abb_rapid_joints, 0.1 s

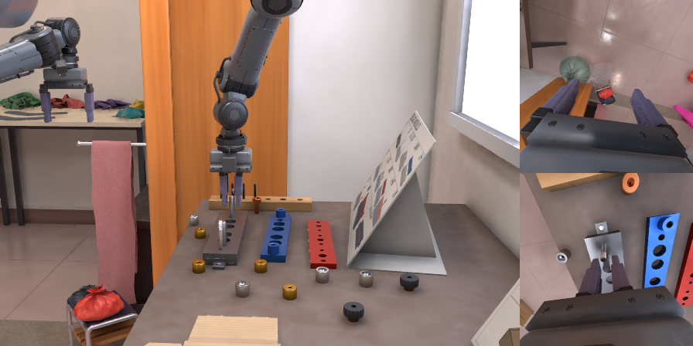R joints 41 77 -85 97 -48 -15 -70, 309 -482 70, 0 0 -100, -11 -99 0, 22. L joints 26 -13 -42 86 21 -115 25, 457 -75 249, 0 0 -100, 0 100 0, 94. Torso joints 561. Base. Camera -973 -479 466, 97 -5 -25, -5 -100 0
T_ROB_R: MoveAbsJ [40.9,76.9,-84.6,97.1,-48.1,-14.8,-69.6], vmax, fine, tool0;
T_ROB_R: g_MoveTo 21.8;
T_ROB_L: MoveAbsJ [26.0,-12.9,-42.5,85.9,20.5,-114.9,24.6], vmax, fine, tool0;
T_ROB_L: g_MoveTo 94.0;
Set_torso [561.1];
Set_base [0.0,0.0,0.0];

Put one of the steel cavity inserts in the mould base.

T_ROB_R: MoveAbsJ [42.2,78.9,-83.4,100.1,-51.2,-15.0,-68.0], vmax, fine, tool0;
T_ROB_R: g_MoveTo 39.8;
Set_base [-0.1,0.0,0.0];
